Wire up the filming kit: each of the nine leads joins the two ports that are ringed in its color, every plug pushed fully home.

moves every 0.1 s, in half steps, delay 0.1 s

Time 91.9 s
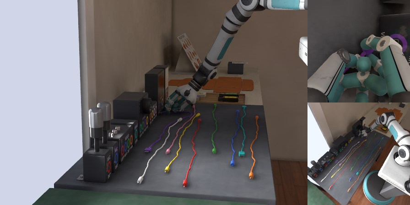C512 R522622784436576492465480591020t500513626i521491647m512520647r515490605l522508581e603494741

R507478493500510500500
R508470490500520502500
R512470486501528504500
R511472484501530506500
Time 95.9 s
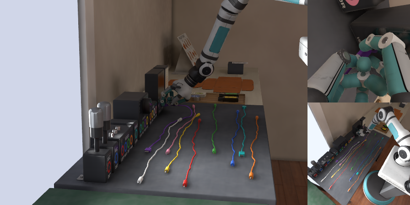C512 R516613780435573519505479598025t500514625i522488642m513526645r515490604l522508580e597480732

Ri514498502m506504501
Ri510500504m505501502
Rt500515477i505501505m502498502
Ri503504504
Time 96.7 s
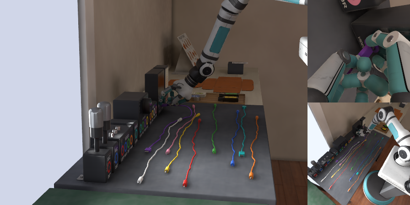C512 R516613780435573519504479598029t500514626i531491647m520529646r516490604l522508580e597480732

R500498502500500500500i513501501
R503496504500496498500i514498499
R509494504499490494500i512496499
R515492505498484488500t500515475i511494499
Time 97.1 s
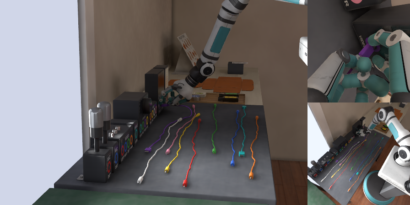C512 R517613780435574517502479598029t500513625i536491646m520529646r516489603l522508580e597480732

R522494506497480484500i504493500
R524496508497478482500i495498500
R524500508497480482500i491502501
R519504505499484482500i492504501m501499500
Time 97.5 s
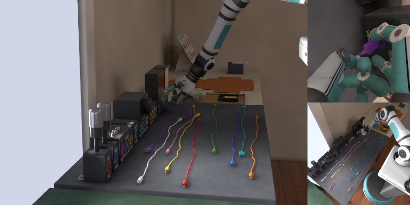C512 R521613782442582506485482597029t500513625i540485646m520529646r516489603l522508580e600479734

R512510500499490482500
R506510499499496486500i497502500
hold
Ri499501500
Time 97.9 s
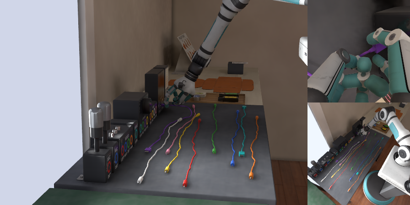C512 R523615782452587502477485596029t500513625i534488646m521528646r516490603l522508580e600481735

hold
hold
Ri490503501m494492501
Ri490503502
Ri490503501m494492501
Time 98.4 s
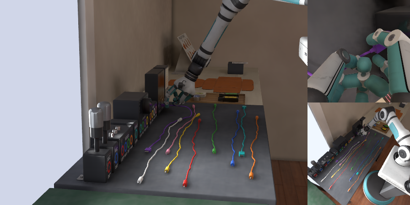C512 R524615782452588502477485596026t500514625i530490648m518525647r516489603l522508580e600481735

Ri491504500m494492500
Ri491505500m493490499
Ri489505499
Rt500514477i492503498m496495499
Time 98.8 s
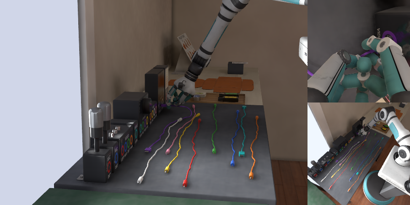C512 R524615782452588502477485596019t500514624i519494649m511515648r516489603l522508579e600481735

Ri496501498
hold
hold
R499496492499504506500t500513476
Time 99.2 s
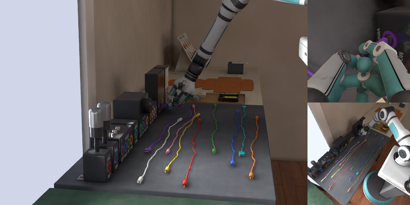C512 R523615782452588502477485596016t500515624i513496647m508511647r516489603l522508579e599481735

R497494486500510510500
R497492486502512512500
R498494488503514514500
R496496491503512514500m501500500
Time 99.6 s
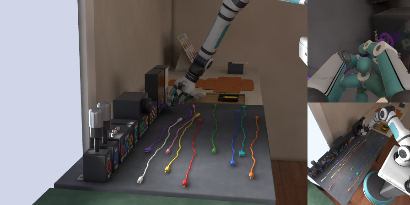C512 R523614780447585505484483597016t500514623i513496647m508511647r516489602l522508579e599479734

R495498495502510512500
R493498497m502500500
R492498500500504502500i501500500m503500500
R488496502m504499500
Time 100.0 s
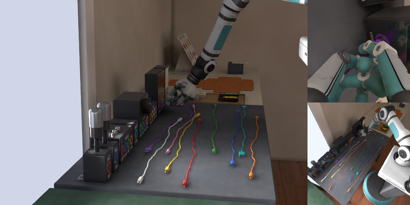C512 R521614779441580511492481598016t500514624i512496646m507511646r516489602l522508579e599479733

R482494503i503500501m506500501
R478492504i506501503m509501503
R478492502i510503504m513504505
R482492501i516505507m517505507
